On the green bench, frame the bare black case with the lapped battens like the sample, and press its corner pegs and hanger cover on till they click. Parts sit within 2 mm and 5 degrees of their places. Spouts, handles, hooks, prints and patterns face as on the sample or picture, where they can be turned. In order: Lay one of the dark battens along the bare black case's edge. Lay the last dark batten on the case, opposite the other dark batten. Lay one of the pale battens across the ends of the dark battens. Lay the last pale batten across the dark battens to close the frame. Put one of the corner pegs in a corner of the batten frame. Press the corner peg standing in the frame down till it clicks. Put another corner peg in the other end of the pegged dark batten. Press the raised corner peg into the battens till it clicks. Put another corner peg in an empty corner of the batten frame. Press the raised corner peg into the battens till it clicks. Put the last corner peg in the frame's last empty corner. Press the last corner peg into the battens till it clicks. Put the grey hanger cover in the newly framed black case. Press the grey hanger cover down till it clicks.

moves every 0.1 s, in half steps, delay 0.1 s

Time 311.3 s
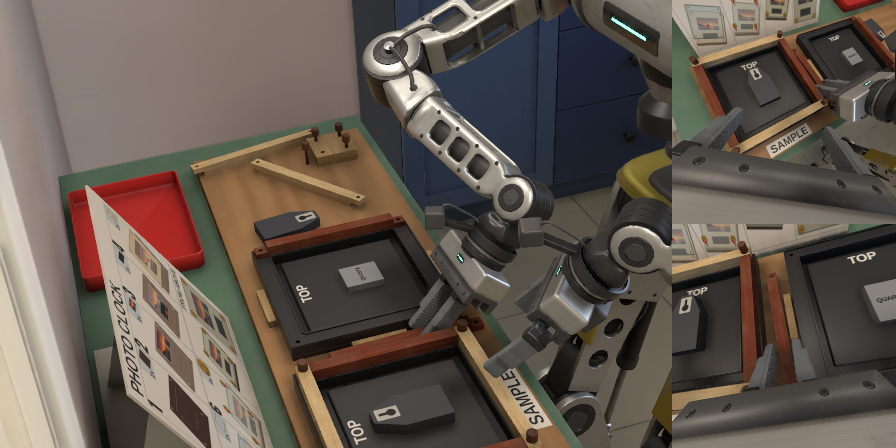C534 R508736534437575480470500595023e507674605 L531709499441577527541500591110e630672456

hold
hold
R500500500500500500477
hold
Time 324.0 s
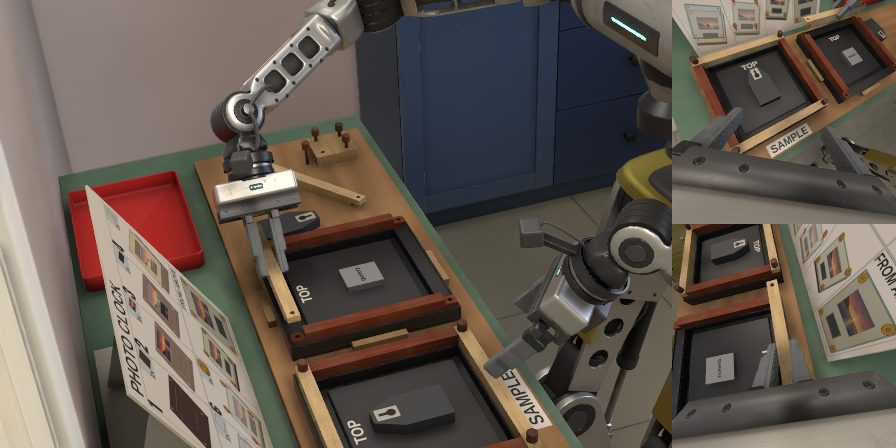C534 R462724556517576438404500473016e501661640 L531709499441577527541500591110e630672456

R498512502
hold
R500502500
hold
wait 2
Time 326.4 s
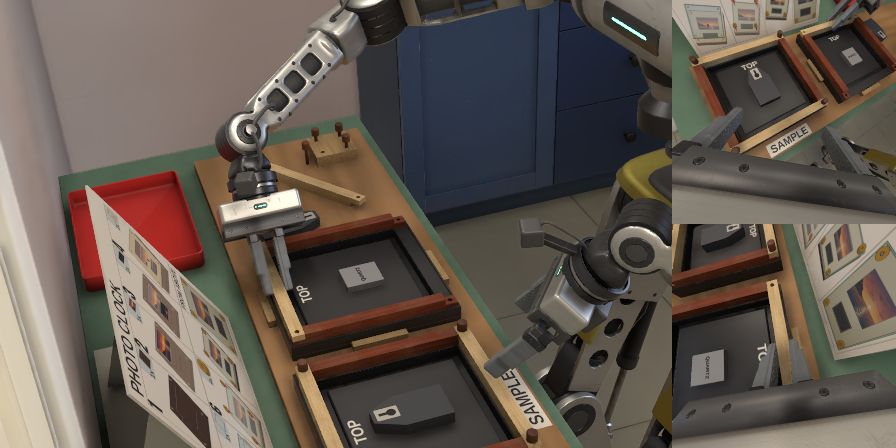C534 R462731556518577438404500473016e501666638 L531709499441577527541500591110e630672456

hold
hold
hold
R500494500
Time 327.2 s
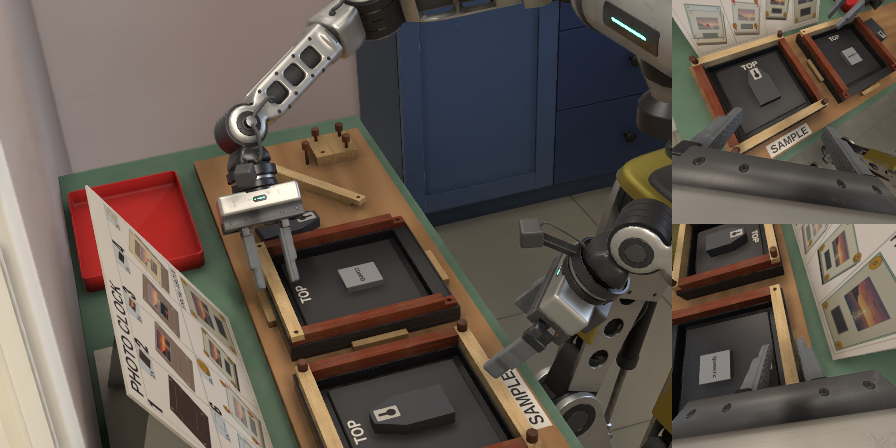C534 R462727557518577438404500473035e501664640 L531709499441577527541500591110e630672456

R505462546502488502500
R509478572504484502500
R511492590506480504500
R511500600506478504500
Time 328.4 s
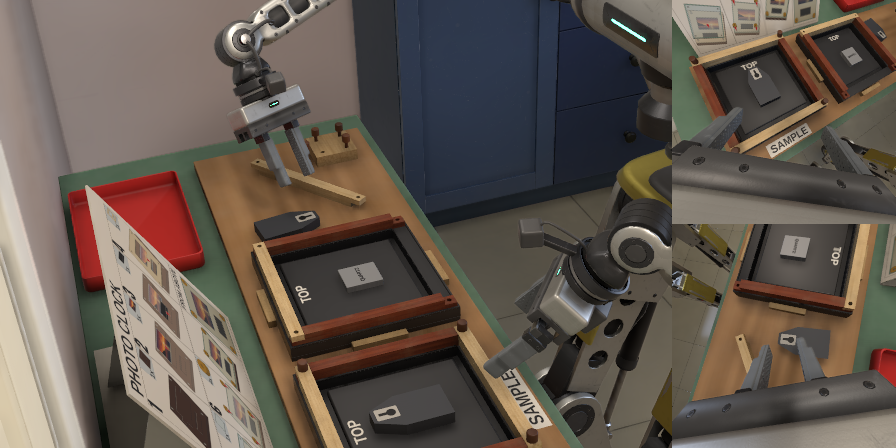C534 R469721618534586462428498431035e512654671 L531709499441577527541500591110e630672456

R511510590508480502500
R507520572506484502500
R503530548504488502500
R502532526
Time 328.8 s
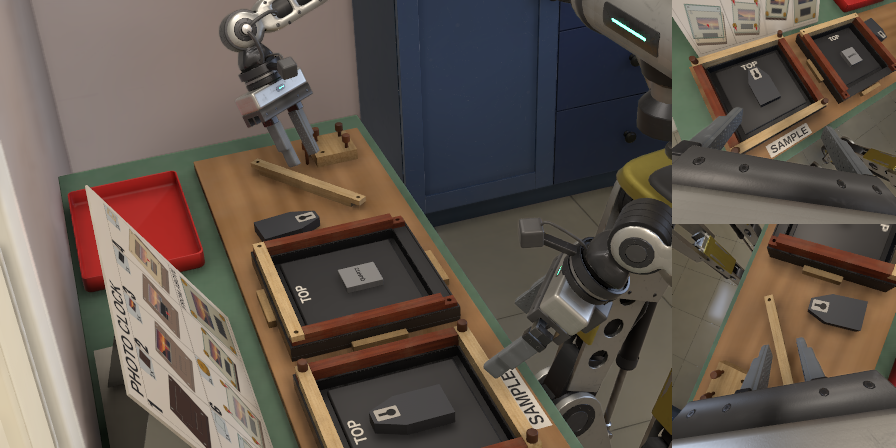C534 R471724633537588469436500423035e515654675 L531709499441577527541500591110e630672456

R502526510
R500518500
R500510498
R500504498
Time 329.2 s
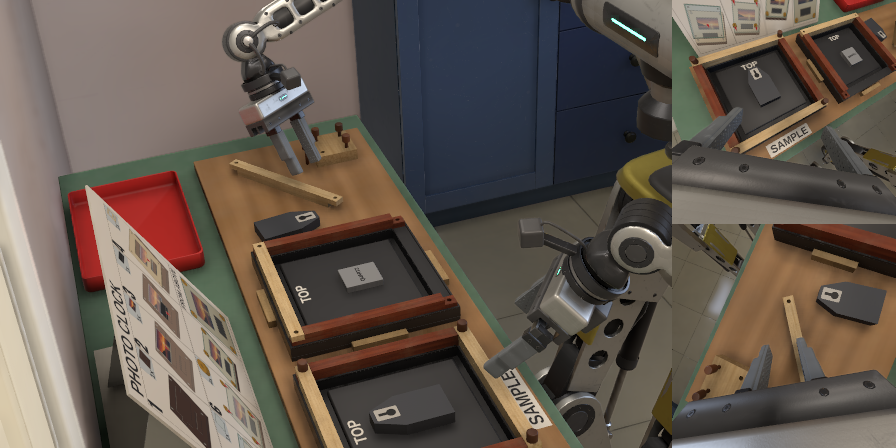C534 R471729635537588471437500422035e514656675 L531709499441577527541500591110e630672456

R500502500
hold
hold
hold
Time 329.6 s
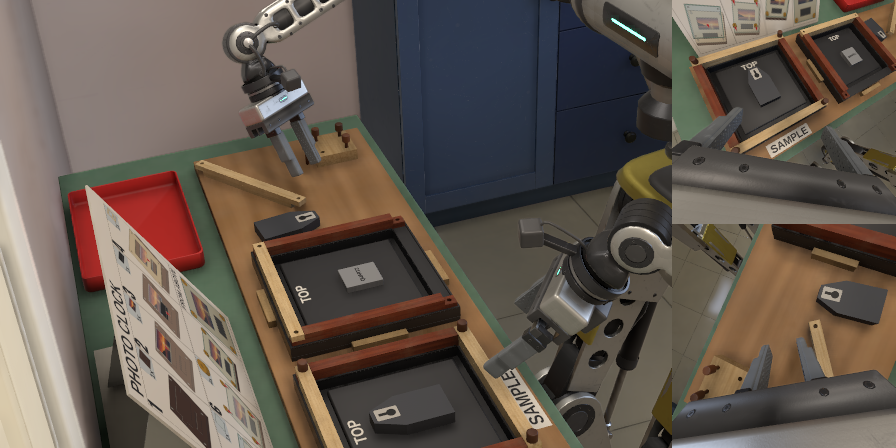C534 R471729635537588471437500422035e514656675 L531709499441577527541500591110e630672456

R494500496
R486500492
R476500484
R466498478
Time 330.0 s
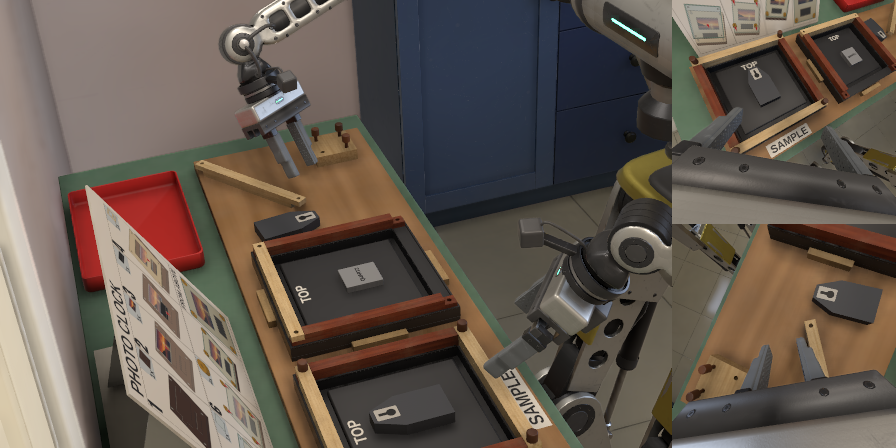C534 R468729633537588470437500422035e512657671 L531709499441577527541500591110e630672456

R462498474
R462500476
R472500484
R482500490
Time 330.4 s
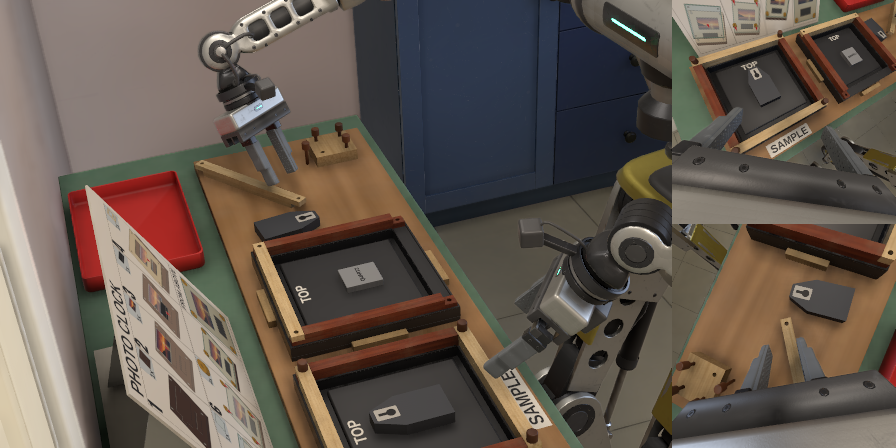C534 R461729628537588471437500422035e508659664 L531709499441577527541500591110e630672456

hold
R498502498
R500502500
hold
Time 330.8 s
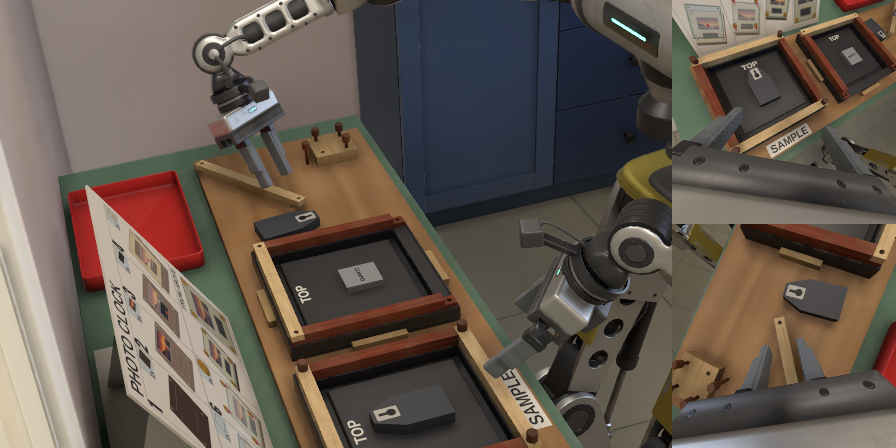C534 R459729627537588471437500422035e506659660 L531709499441577527541500591110e630672456

hold
R500506500
R500514500500498500500
R500524500
R500530502500500502500
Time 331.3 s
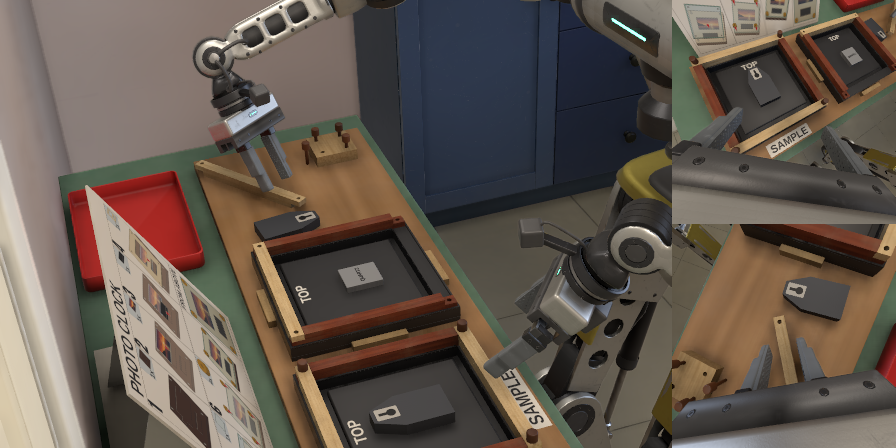C534 R459732627537588471438500422035e506661659 L531709499441577527541500591110e630672456

R500526502
R500518500
hold
R500502500
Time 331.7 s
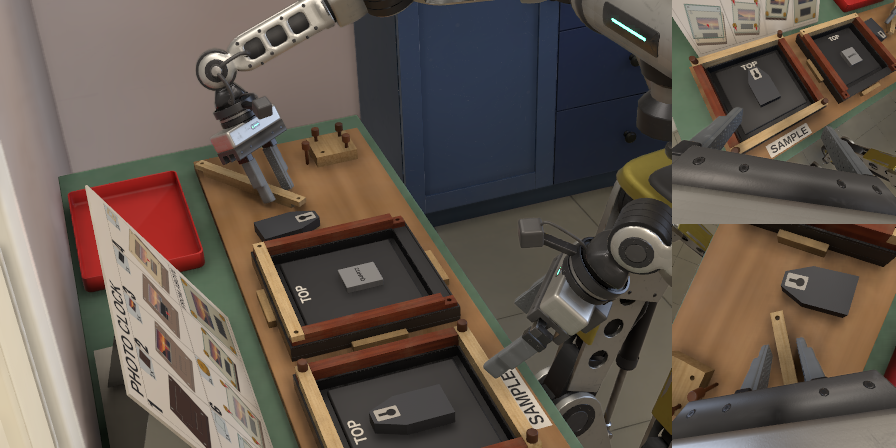C534 R459736628536589471438500422035e506663658 L531709499441577527541500591110e630672456

R500500500500500500465
hold
R500500500
hold
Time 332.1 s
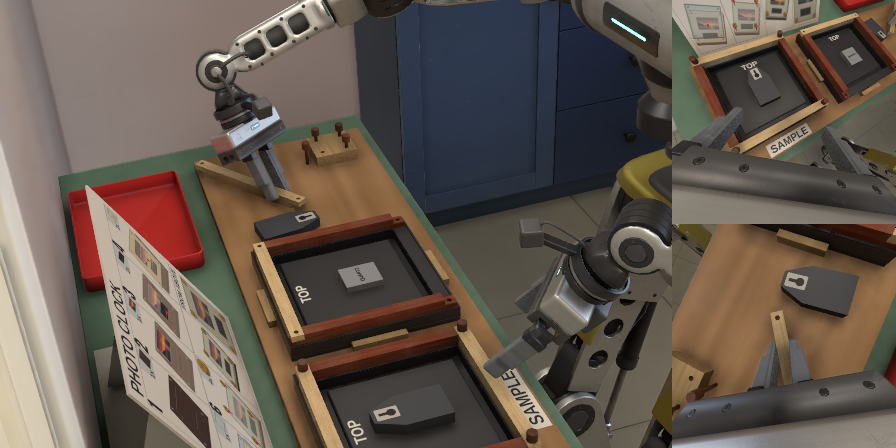C534 R459736628536589471438500422016e506663658 L531709499441577527541500591110e630672456

R500498500
R500490500
R500478500
R500458500
R502442498
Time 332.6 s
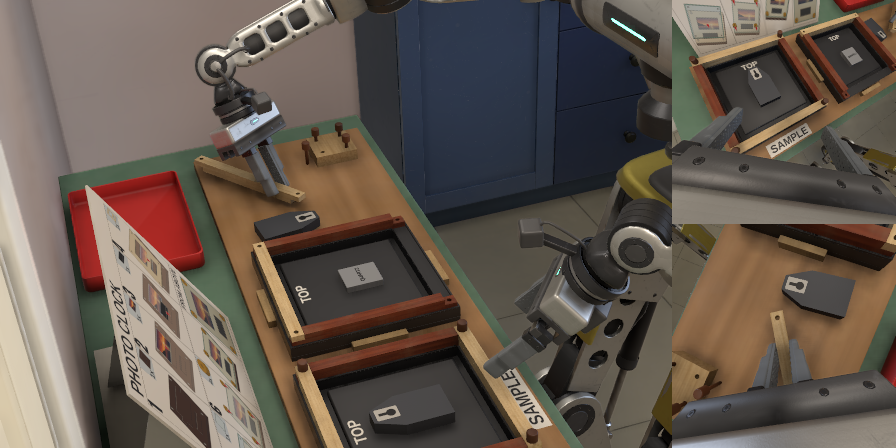C534 R459733627536588471438500422016e506662659 L531709499441577527541500591110e630672456

R510440488500502500500e510462526
R522448474500506500500
R537466452500512498500
R551482437500516498500
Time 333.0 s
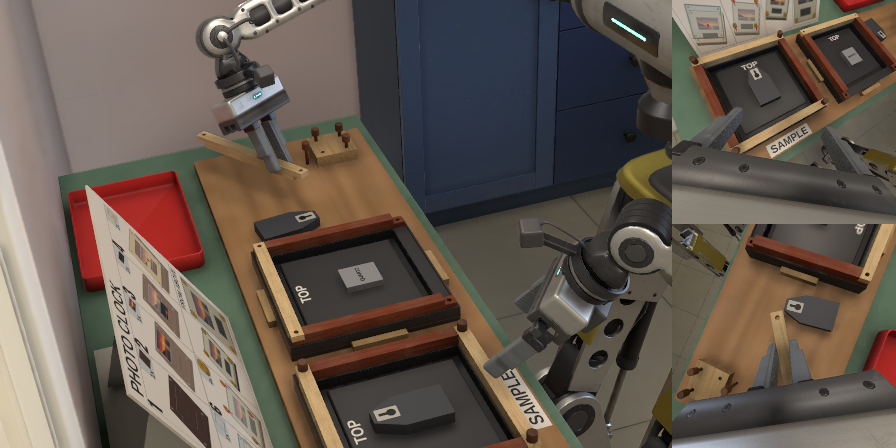C534 R463721623535589470435500424016e508655665 L531709499441577527541500591110e630672456

R559492427500518500500
R561498423498520500500
R563500423498520500500
R563500423500520500500e504490508
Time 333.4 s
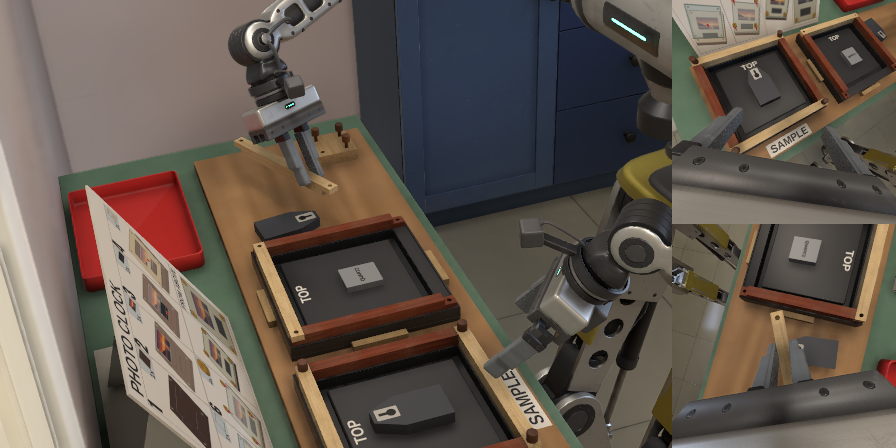C534 R476720607531588465425500434016e512653671 L531709499441577527541500591110e630672456

R563500423500520500500
R563500421500518498500
R563500423500518498500
R561500423500520500500
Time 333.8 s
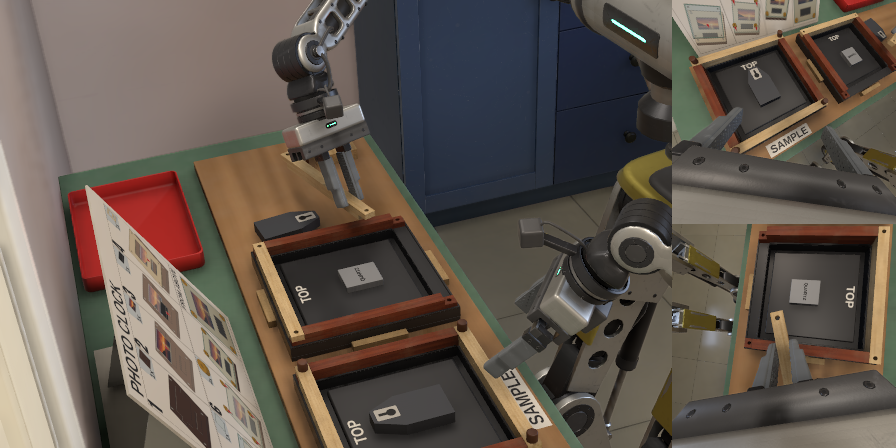C534 R490720590525589461416500445016e512651671 L531709499441577527541500591110e630673456

R561498423498520500500
R563498423498520500500e479488460
R563500423500520500500
R561500425500520500500
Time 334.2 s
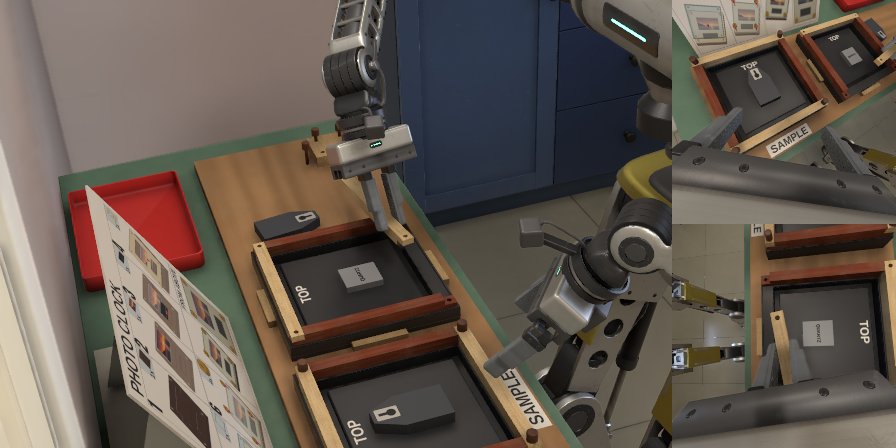C534 R504720572519588457409500459016e508650665 L531709499441577527541500591110e630672456

R555506431500518500500
R547510441500516500500
R535520458500512498500
R520528478500508498500
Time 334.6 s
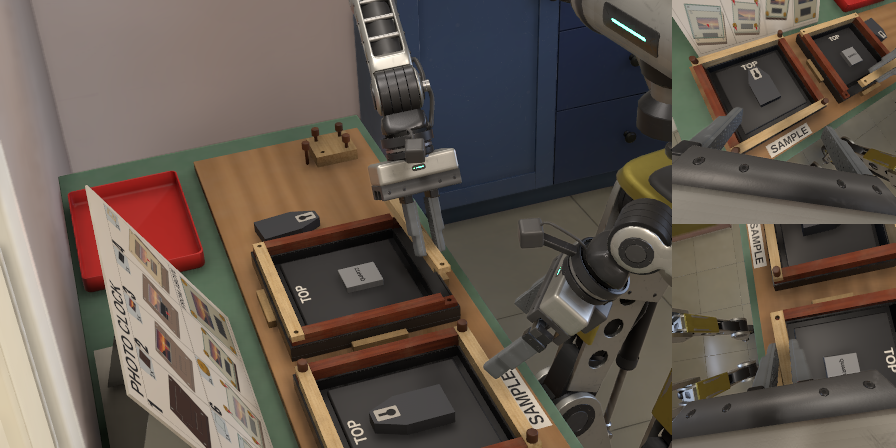C534 R515721558514588455405499470016e502649652 L531709499441577527541500591110e630672456

R506524492
R500516498
R498510500e498496494
Re498494494
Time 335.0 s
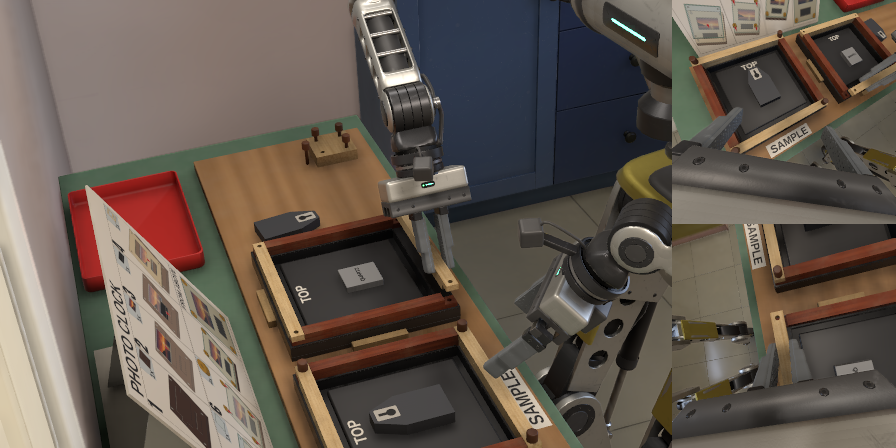C534 R517726556513588455404500472016e501652648 L531709499441577527541500591110e630672456

R500502500
hold
hold
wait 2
R500504502502500502500
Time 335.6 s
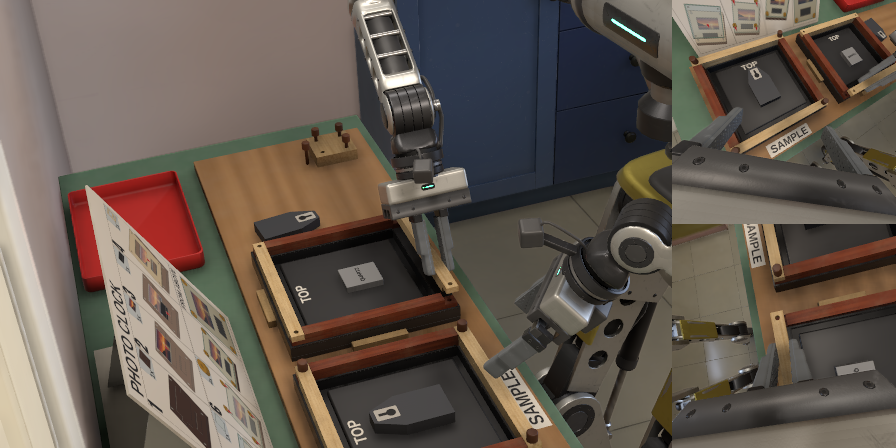C534 R517727556513588455404500472016e501651647 L531709499441577527541500591110e630673456

R498508504504500502500
R498510502506500502500
R498512500
R500508498
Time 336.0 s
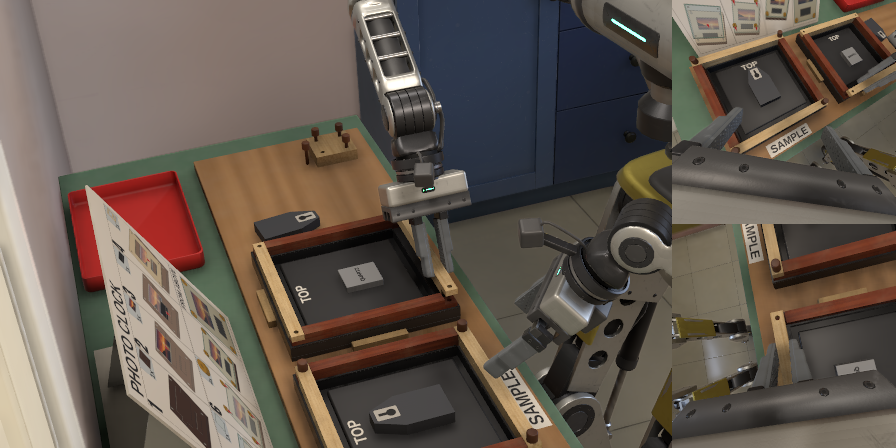C534 R517728556512590458404500472016e501651645 L531709499441577527541500591110e630673456

R500504496
R500504496496500500500
R500504498494500498500
R500506502
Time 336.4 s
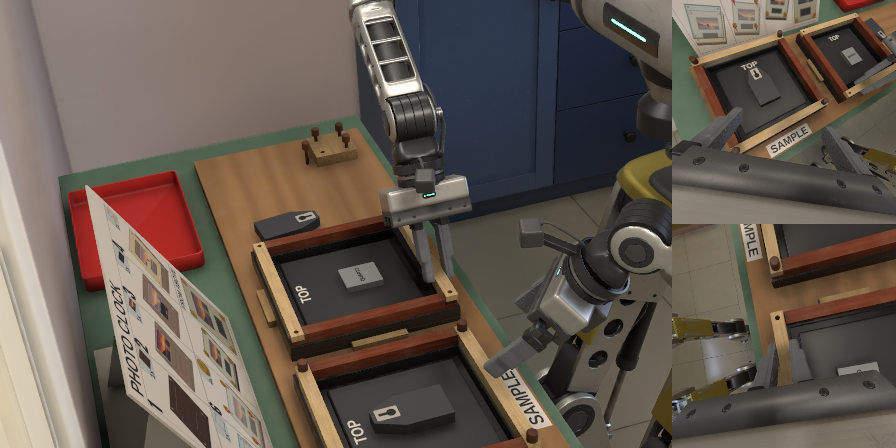C534 R517730556512589457404499472016e501652645 L531709499441577527541500591110e630673456

R498506502
R496506500
R496504500500500500500
R498506500
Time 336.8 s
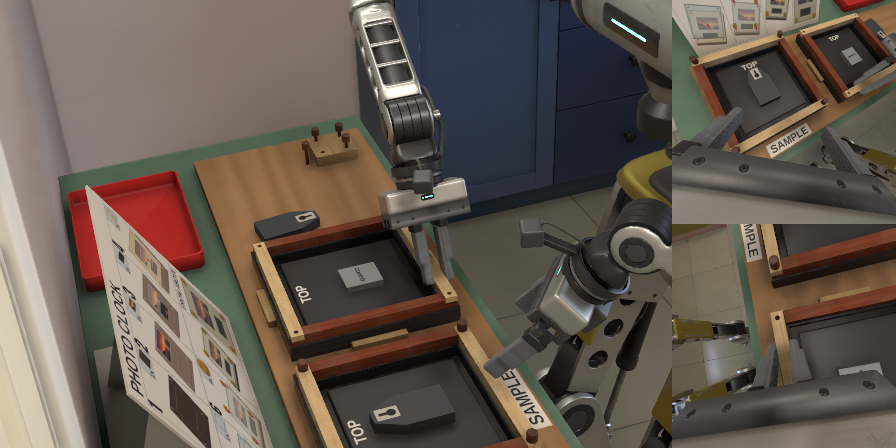C534 R516731556513589455404500472016e501653646 L531709499441577527541500591110e630673456

R500504500
hold
hold
R502502500500500500519
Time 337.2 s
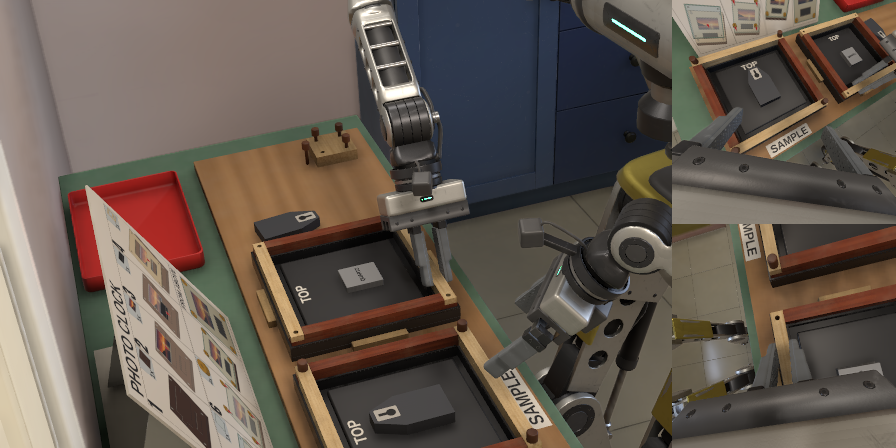C534 R516731556513588455404500472016e501654646 L531709499441577527541500591110e630673456

hold
hold
hold
R500498500
R500490500
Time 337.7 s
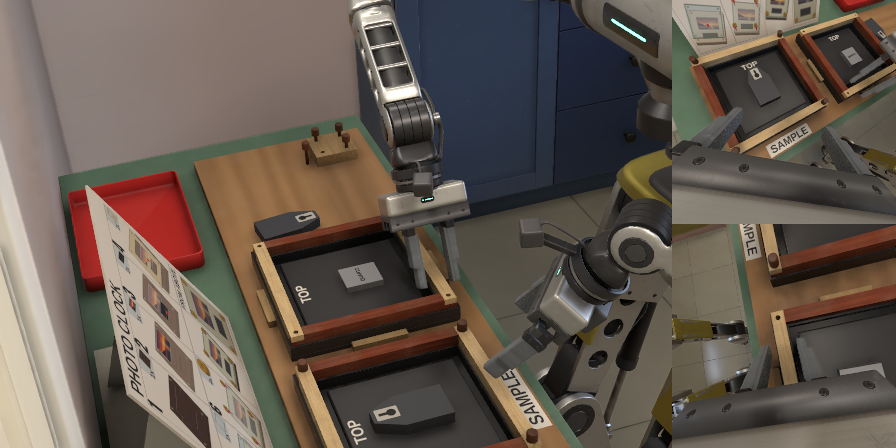C534 R516731556513589455404500472035e501654646 L531709499441577527541500591110e630673456

R500478502
R496462506
R492452514498504500496
R484458534498510500500
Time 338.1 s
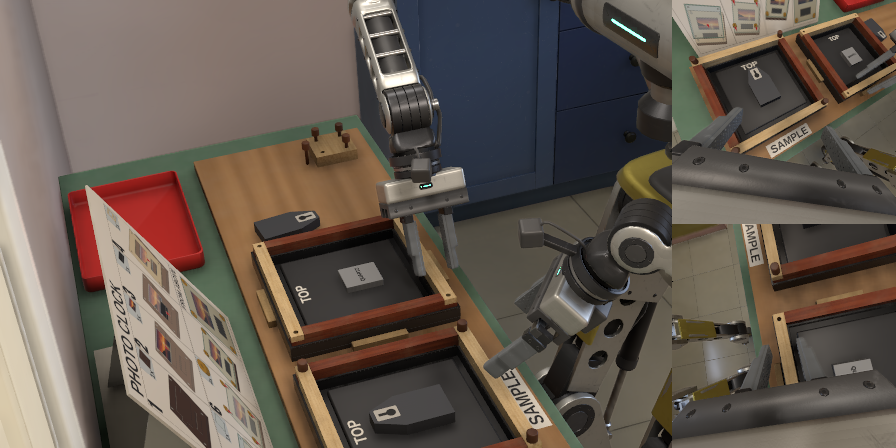C534 R516725557512588455404499473035e501651648 L531709499441577527541500591110e630673456

R473470554496516500500
R463482574496520500500e537490586
R459494585496524502500e547496591
R457500589494526502500
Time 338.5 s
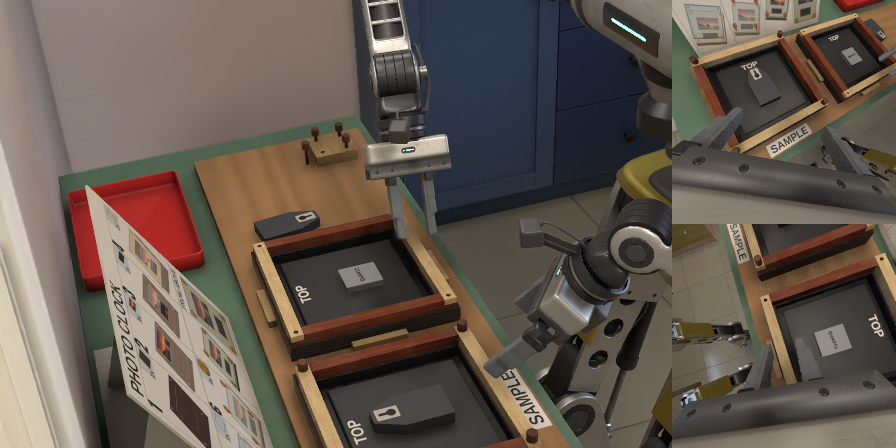C534 R509719570506587451401498486031e507648663 L531709499441577527541500591110e630672456

R457502591494526500500
R455500591496526500500
R455498589496526500500
R455500589496526502500
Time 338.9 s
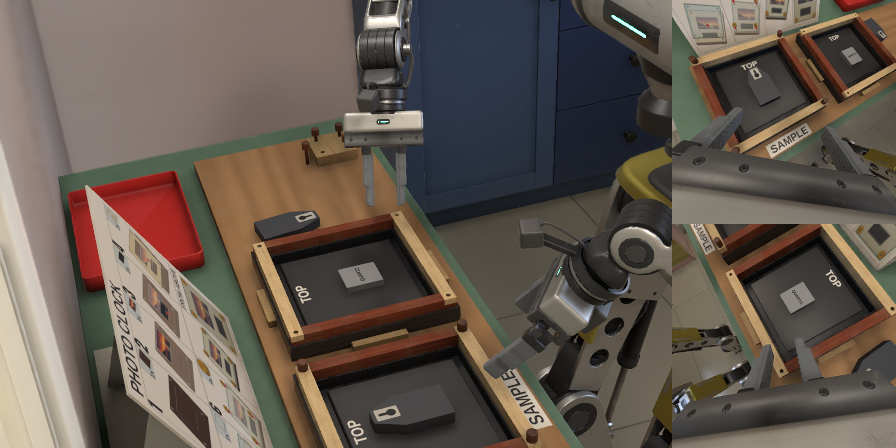C534 R499719590495585447400498506031e521649683 L531709499441577527541500591110e630672457

R455500591496526502500
R455498591494526500500
R455498591494526500500
R453500591496526502500e562512529
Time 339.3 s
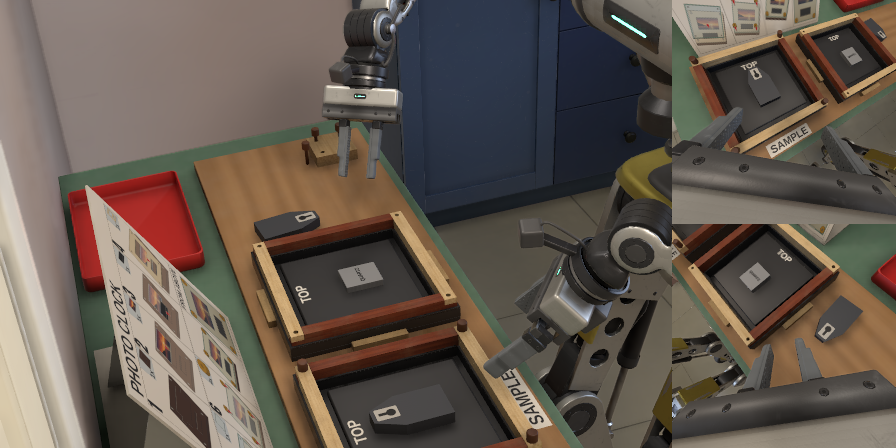C534 R489719611484582446404498526031e537651695 L531709499441577527541500591110e630672456

R455500591496526502500e556512521
R455498591494526500500e548508517
R455498591494528502500e540506513
R455500591496528502500e534508508
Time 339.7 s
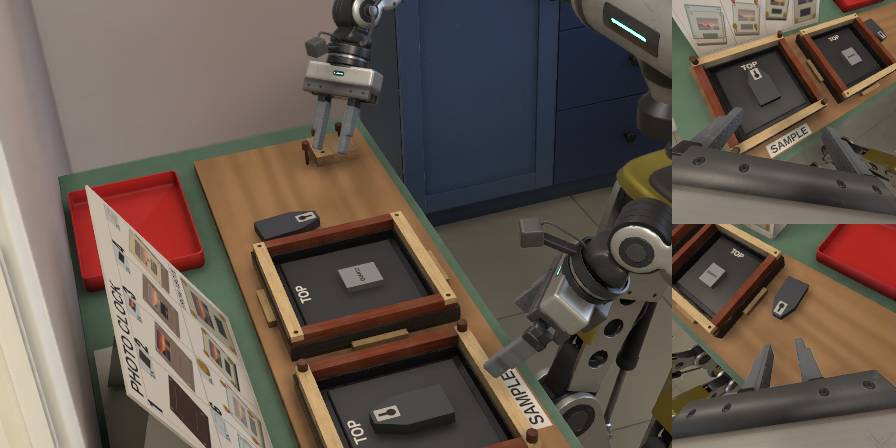C534 R479719631472580447411499545031e550653700 L531709499441577527541500591110e630672456

R457500587496526500500
R463506576496520500500
R471512560496516500500
R482514538498512502500
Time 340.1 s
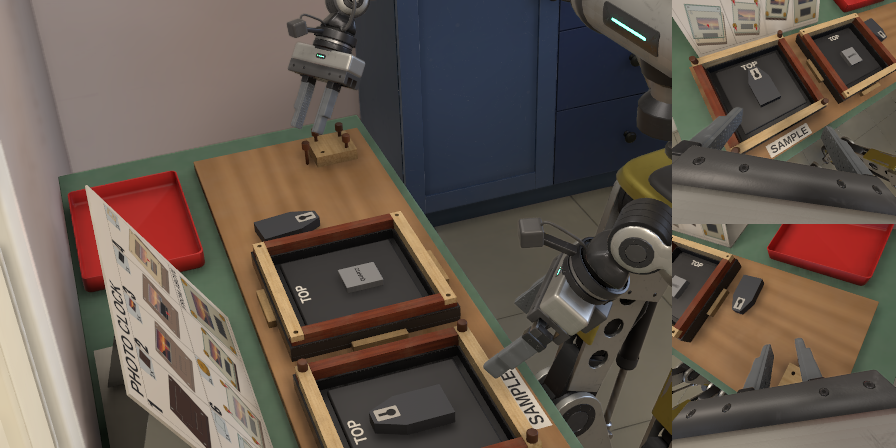C534 R471719649463578450420500560031e555654702 L531709499441577527541500591110e630672456

R492512518
R498508506
R500504500
hold
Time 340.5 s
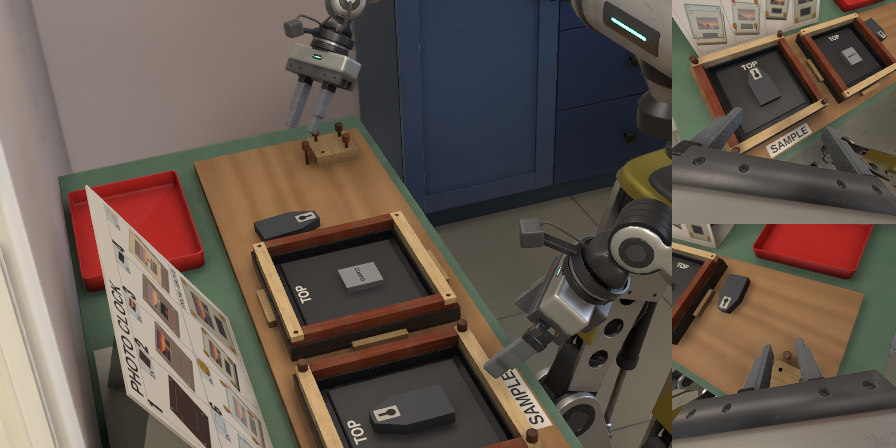C534 R469722653460577451422500563031e555654702 L531709499441577527541500591110e630672456

R500502498
hold
hold
hold
R500506500
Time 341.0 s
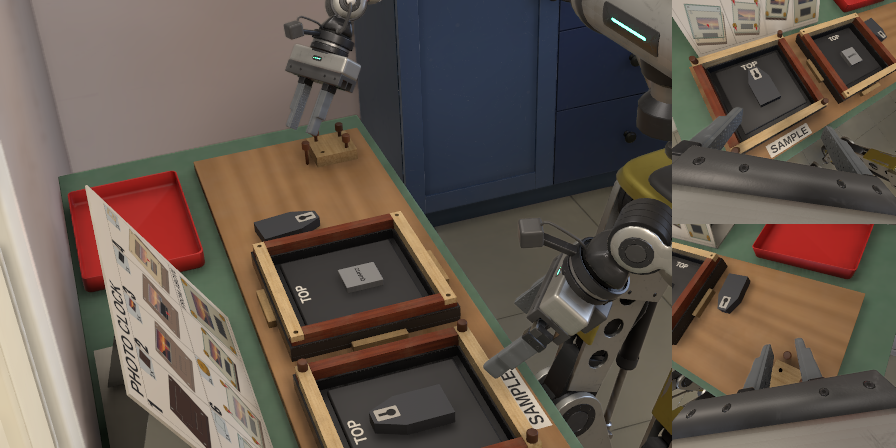C534 R469722653460578451422500563031e555654702 L531709499441577527541500591110e630672456

R500514502
R500524502
R500530500
R502526500500502498500
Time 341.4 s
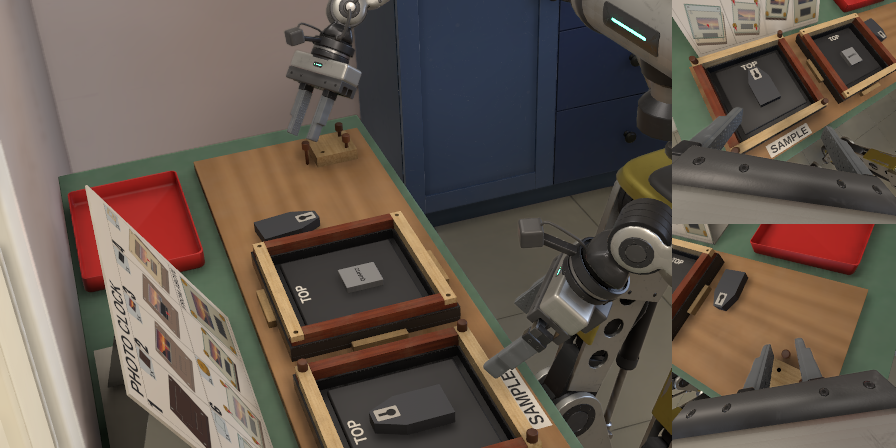C534 R469726653460578451422500563031e554654701 L531709499441577527541500591110e630672456

R502518500
R500508500500500500500
hold
hold
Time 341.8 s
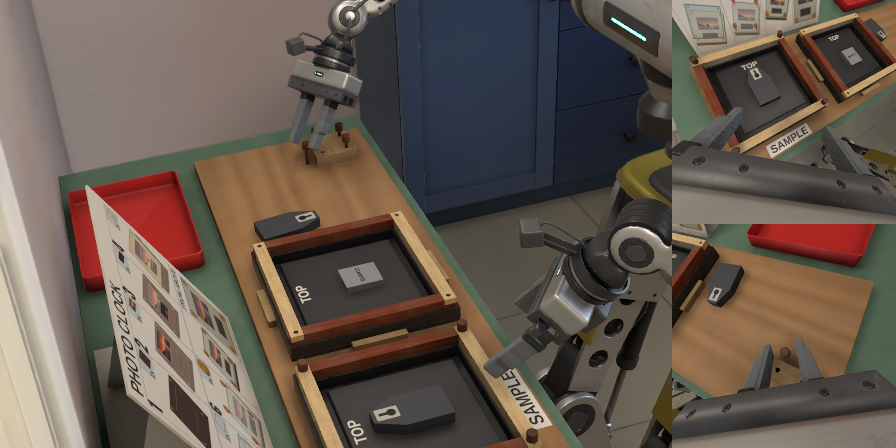C534 R469729653460578451423500564031e552654701 L531709499441577527541500591110e630672456

R500500500502500500469
hold
R500500500500500500500
hold
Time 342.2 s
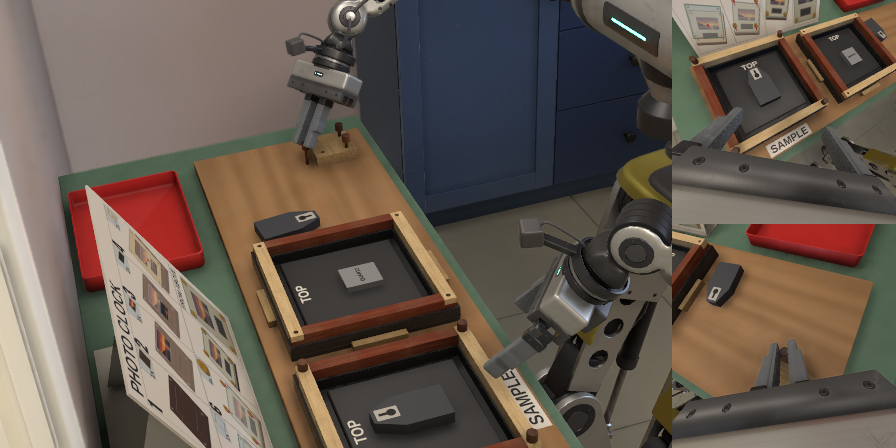C534 R469729653460578452423500564012e552654701 L531709499441577527541500591110e630672456

R500500500
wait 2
R500494500
R500484500
R500464500
R500446498
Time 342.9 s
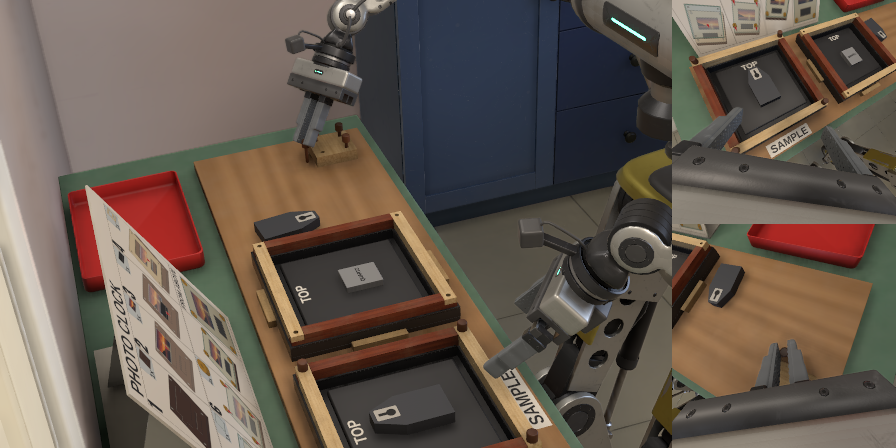C534 R469728653460578452423500564012e552654701 L531709499441577527541500591110e630672456

R500440486500498500500
R498442468500496500500
R499460442500492500500
R499478418500488500500
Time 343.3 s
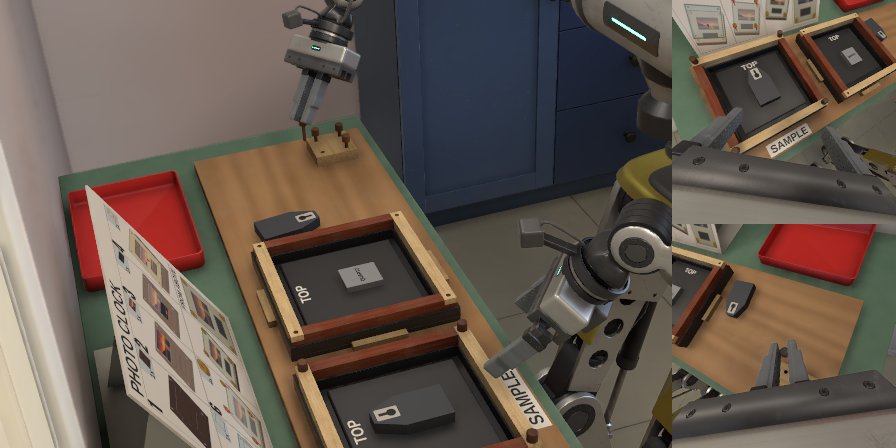C534 R469715650461578451422500563012e555653702 L531709499441577527541500591110e630672456

R497492402500488500500
R497498394498486500500
R499500392498486500500
R499500392500486500500
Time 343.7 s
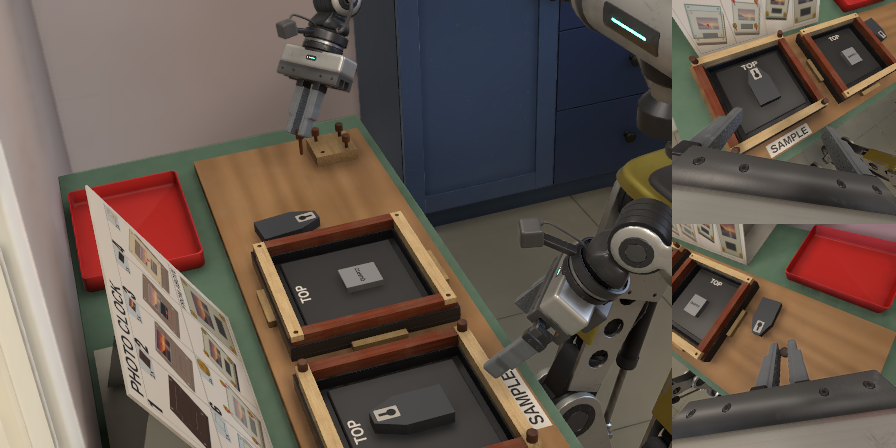C534 R469712629466578448416500555012e545652698 L531709499441577527541500591110e630672456

R499500392500486500500e427486457 Le500500500
R499500392500486500500e425482449
R497498394500486502500
R499500394500486500500
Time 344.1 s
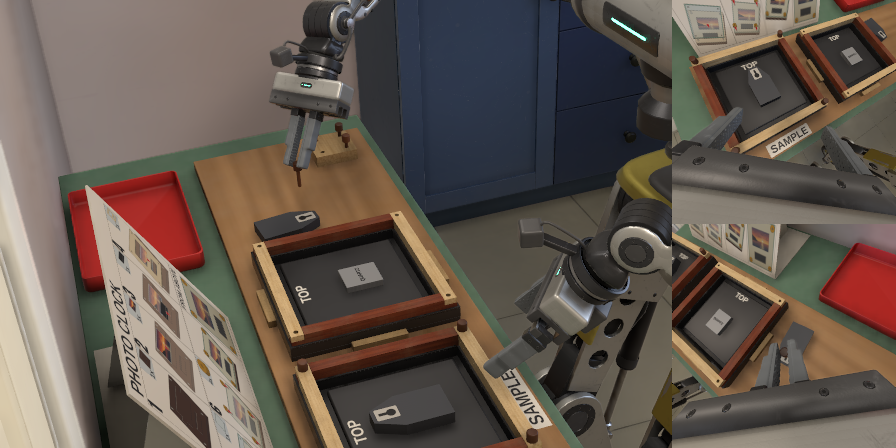C534 R468712605472578444411500545012e528649689 L531709499441577527541500591110e630672456

R499500392500486500500
R499498392500486500500
R499500394498486500500e443492419
R497498394498486500500
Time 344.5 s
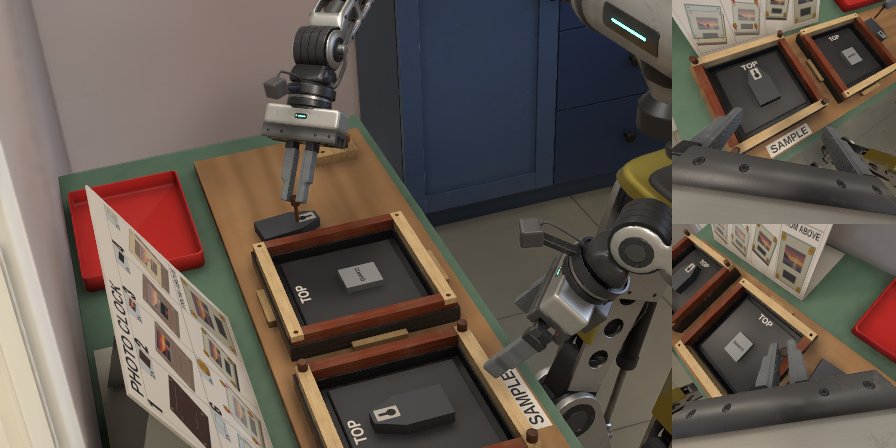C534 R468712581478578442406500535012e513648673 L531709499441577527541500591110e630672456

R497498394500486502500
R499500394500486502500
R499500394500488500500
R499502398500488500500
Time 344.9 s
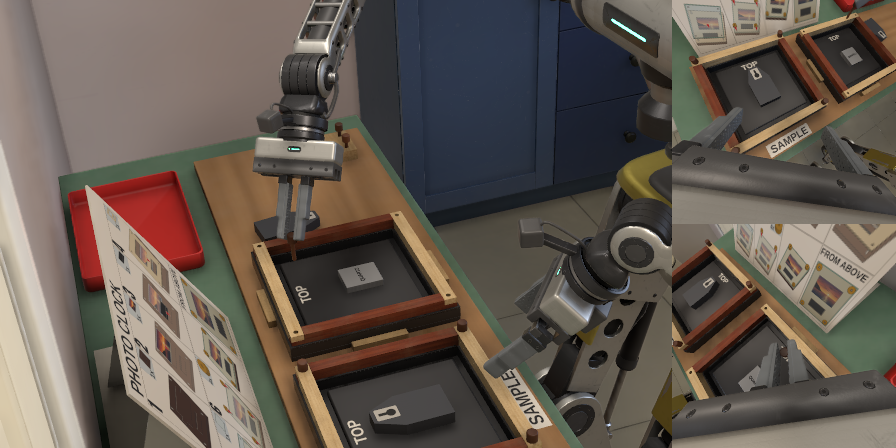C534 R468712557484578439403500525012e503648654 L531709499441577527541500591110e630673456

R499508418500490500500
R501514440498492500500
R500516466
R498514486
